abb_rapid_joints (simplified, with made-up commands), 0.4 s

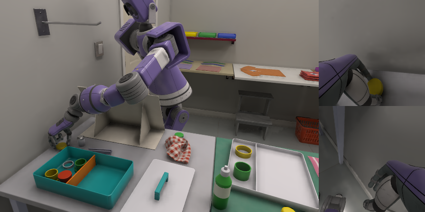R joints -24 13 -10 119 -7 -64 41, 141 -178 684, -37 15 -92, 84 -36 -40, 30, tips 15 24 124, 21 69 126, 4 69 125, -12 70 122. L joints 85 39 -97 93 30 -54 77, 543 136 837, 0 0 -100, -100 3 0, 24, tips 18 -20 124, 14 -73 125, 6 -45 63, -10 -43 56. Torso joints 484. Base. Camera 536 1051 1388, -44 -81 -40, -88 47 2
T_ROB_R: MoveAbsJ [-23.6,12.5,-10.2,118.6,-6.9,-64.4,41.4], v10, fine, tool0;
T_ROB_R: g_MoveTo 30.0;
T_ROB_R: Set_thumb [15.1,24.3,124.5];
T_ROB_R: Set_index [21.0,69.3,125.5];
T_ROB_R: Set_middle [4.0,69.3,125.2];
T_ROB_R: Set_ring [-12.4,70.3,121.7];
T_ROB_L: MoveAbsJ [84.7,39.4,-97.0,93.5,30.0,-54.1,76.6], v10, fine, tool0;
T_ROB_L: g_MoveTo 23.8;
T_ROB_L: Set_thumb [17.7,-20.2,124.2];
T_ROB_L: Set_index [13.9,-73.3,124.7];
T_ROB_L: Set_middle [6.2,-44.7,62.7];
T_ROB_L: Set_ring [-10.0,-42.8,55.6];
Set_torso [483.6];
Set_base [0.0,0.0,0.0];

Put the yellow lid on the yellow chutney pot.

T_ROB_R: MoveAbsJ [-23.6,12.6,-10.1,118.7,-6.9,-64.4,41.4], v10, fine, tool0;
T_ROB_R: Set_thumb [15.1,24.1,124.5];
T_ROB_R: Set_index [21.0,69.0,125.6];
T_ROB_R: Set_middle [4.1,68.8,125.4];
T_ROB_R: Set_ring [-12.5,70.6,121.8];
T_ROB_L: MoveAbsJ [89.5,41.7,-97.1,98.5,34.2,-57.5,75.4], v100, fine, tool0;
T_ROB_L: g_MoveTo 8.8;
T_ROB_L: Set_thumb [17.7,-57.2,111.2];
T_ROB_L: Set_index [20.7,-36.7,110.4];
T_ROB_L: Set_middle [6.2,-45.6,62.5];
T_ROB_L: Set_ring [-9.9,-42.3,55.9];
Set_base [-0.1,0.0,0.0];
